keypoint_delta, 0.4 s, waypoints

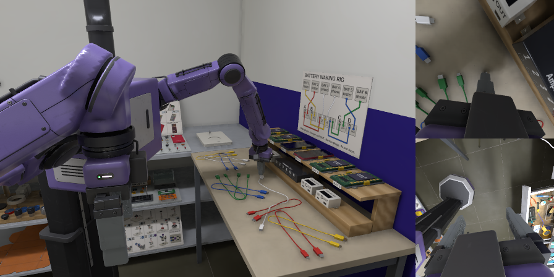R -130 241 331, 0 100 0, 21 0 -98, 94. L 245 523 1146, 12 98 18, 85 -1 -53, 0. Base. Camera 556, 0 30 95, 100 1 0

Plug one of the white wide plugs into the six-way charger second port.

R502500501499500500499499500 L493512505499500500499500500 B500500500
